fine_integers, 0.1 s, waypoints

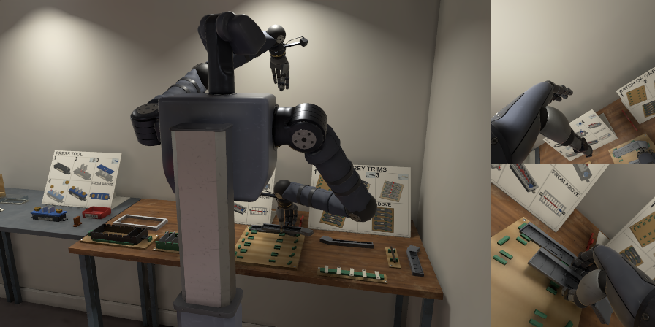R 469 -106 70, 0 0 -100, 100 2 0, 31, tips 15 23 124, 20 69 126, 3 68 126, -13 69 122, -28 65 109. L 614 -82 617, 0 0 -100, -100 0 0, 96, tips 15 12 123, 21 -106 124, 4 -106 125, -13 -107 122, -28 -104 102. Base. Camera -929 -317 705, 94 24 -25, 25 -97 -2
46915,-10556,6968,-21952,-22424,22,3089,1537,2264,12435,2041,6876,12582,344,6831,12553,-1257,6945,12158,-2777,6485,10926,61394,-8173,61653,-22211,22208,16,9600,1509,1198,12309,2108,-10566,12423,399,-10620,12530,-1252,-10689,12155,-2813,-10438,10221,0,0,0

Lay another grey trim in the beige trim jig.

48111,-5668,6452,-22618,-21844,31,1629,1558,4067,12024,2015,5815,12341,376,6277,12397,-1237,6726,12104,-2759,6557,10924,61431,-8170,61610,-22216,22213,13,9600,1509,1197,12309,2108,-10566,12423,400,-10620,12530,-1252,-10689,12155,-2813,-10438,10221,-7,-2,-4
